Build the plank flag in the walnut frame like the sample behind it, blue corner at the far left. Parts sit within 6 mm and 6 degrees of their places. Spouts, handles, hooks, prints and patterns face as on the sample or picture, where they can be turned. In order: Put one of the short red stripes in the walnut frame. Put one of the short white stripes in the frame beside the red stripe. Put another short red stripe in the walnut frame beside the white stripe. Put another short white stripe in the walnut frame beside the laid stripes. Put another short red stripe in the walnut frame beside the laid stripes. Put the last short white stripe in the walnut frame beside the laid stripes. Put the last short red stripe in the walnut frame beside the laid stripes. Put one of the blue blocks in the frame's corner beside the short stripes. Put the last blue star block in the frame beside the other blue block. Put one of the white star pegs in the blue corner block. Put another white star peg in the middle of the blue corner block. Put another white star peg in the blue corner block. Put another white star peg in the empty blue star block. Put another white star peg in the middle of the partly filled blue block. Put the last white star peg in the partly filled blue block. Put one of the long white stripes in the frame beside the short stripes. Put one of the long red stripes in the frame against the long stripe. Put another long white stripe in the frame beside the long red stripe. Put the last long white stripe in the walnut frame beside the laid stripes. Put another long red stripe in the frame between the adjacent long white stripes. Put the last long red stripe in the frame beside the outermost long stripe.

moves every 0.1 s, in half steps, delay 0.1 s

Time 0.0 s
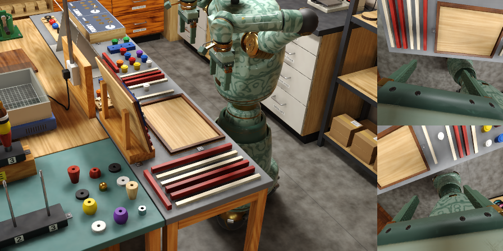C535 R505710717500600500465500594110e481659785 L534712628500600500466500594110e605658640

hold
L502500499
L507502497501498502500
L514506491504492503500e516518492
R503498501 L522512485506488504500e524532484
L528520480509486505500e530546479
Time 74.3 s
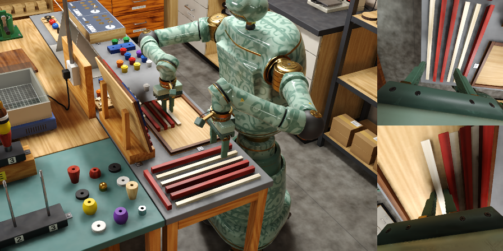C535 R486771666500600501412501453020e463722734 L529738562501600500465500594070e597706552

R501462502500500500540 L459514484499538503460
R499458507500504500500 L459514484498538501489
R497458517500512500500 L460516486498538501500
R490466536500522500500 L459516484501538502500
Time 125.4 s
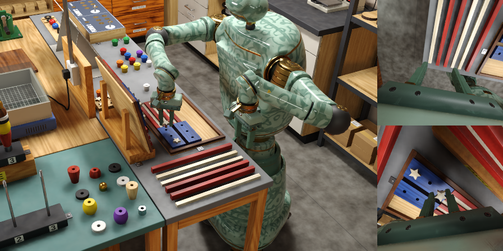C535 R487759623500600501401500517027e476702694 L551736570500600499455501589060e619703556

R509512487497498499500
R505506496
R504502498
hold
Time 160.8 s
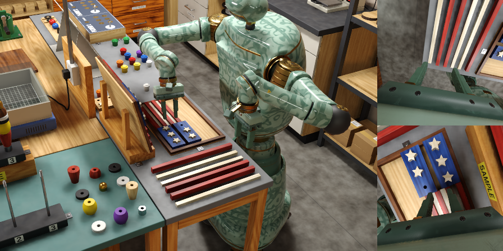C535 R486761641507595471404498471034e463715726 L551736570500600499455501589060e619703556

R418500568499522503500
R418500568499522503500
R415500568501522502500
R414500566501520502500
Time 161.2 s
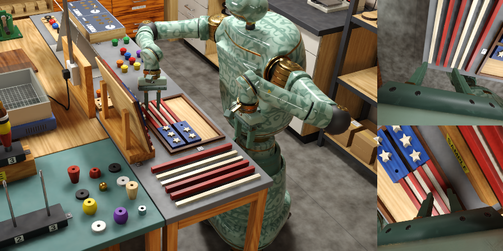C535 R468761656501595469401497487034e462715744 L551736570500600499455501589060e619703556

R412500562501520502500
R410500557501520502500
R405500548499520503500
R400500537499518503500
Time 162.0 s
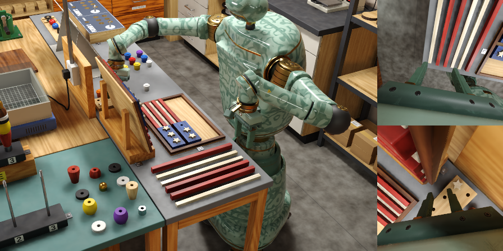C535 R427761673492595470401496513034e464715754 L551736571500600499455501589060e619703556

R466512494499504503500
R484508494
R492504497
hold
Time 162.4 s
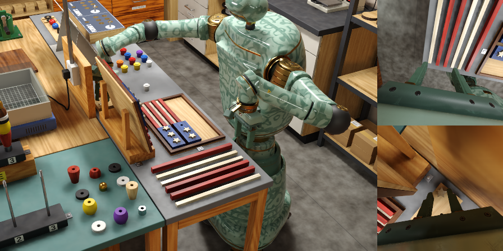C535 R418763672490595470401495516034e463717749 L551736570500600499455501589060e619703556

hold
hold
hold
hold
R501502502503502505500
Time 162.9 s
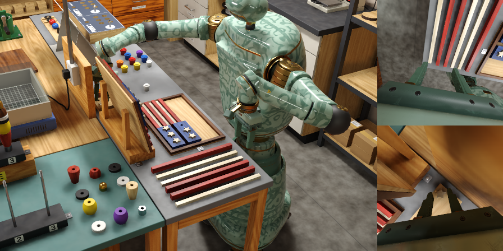C535 R417763672490595470401494516034e463717748 L551736570500600499455501589060e619703556

R501506502503502510500
R500512500502502508500
R498516501
R498512501501500502500
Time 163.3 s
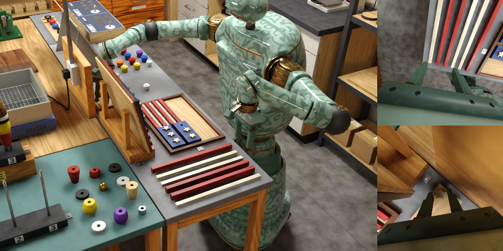C535 R417765672485595472402489517034e463718749 L551736570500600499455501589060e619703556

hold
hold
R503498501500500500466
hold
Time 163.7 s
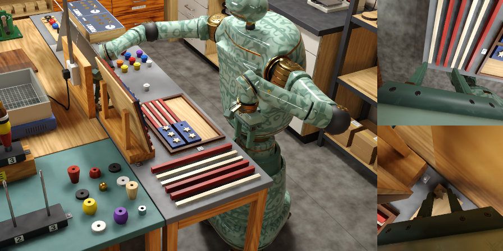C535 R417767672484595472402489517034e463718749 L551736570500600499455501589060e619703556

hold
hold
R497508499500500500500
R498504501
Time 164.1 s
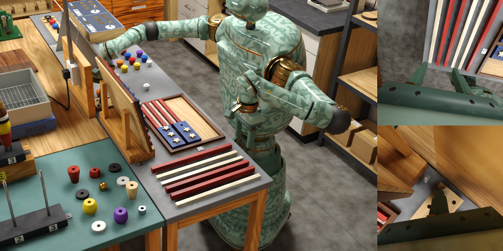C535 R417765673484595472402489517000e463718749 L551736571500600499455501589060e619703556

R498498501
R500488500
R500476500
R504464500
R512462503
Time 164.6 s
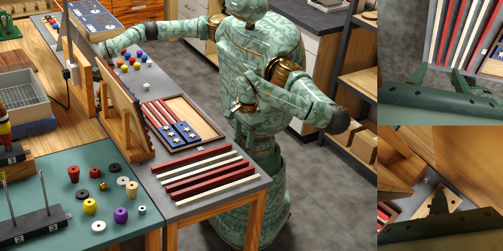C535 R417763672484595472402489517000e463717749 L551736570500600499455501589060e619703556

R544470508
R577482512
R597492509500498500500
R604498499499494498500
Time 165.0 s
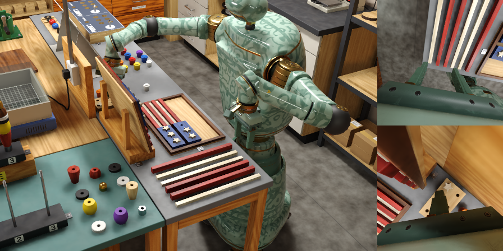C535 R426757674484595472402488517000e464714755 L551736570500600499455501589060e619703556

R602502482501488497500
R602502467501482497500
R600500454501478497500
R597500449500474496500
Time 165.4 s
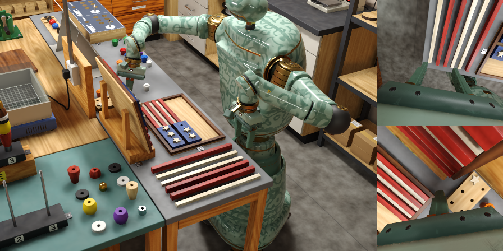C535 R447757671486595471401488509000e465713758 L551736570500600499455501589060e619703556

R593500444500472496500
R589500441500472496500
R588500438501472497500
R588500438501472497500
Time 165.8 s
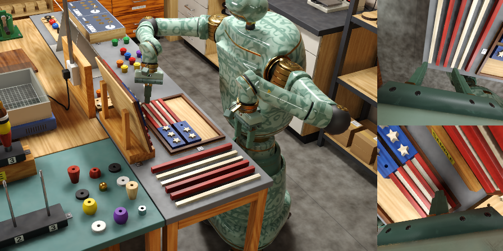C535 R467757659494595469401491490000e463713747 L551736570500600499455501589060e619703556

R588500438500472496500
R588500438500472496500
R586500439499472498500
R583500442499472498500
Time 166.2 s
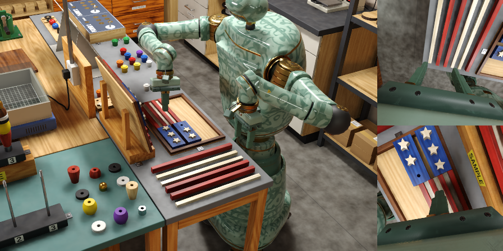C535 R486758646503595470405493470000e463713730 L551736570500600499455501589060e619703556

R560508458499480498500
R532514478499490498500
R514514491499496498500
R507508497
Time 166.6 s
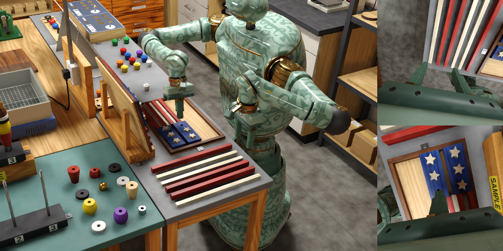C535 R499759637508595471410494456000e465715718 L551736570500600499455501589060e619703556

hold
hold
hold
hold
hold
